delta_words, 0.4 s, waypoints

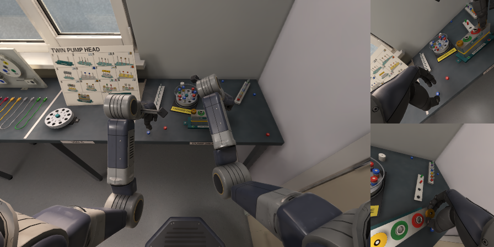R 156 534 492, -1 100 0, 78 0 63, 19, tips 14 30 124, 24 63 125, 6 64 125, -10 40 59, -21 40 54. L -140 502 394, -1 100 -1, -14 -1 -99, 31, tips 15 -24 124, 24 -70 125, 6 -70 125, -10 -40 66, -22 -39 59. Base. Head 0 52. Camera 635, 0 79 61, 100 0 0

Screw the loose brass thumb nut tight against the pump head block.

R up 1 cw 27 close 15t502510497i499494498m500494498r500501498l500502497 L right 0 open 1t500500500i500500500m500500500r499501500l500500500 B500500500
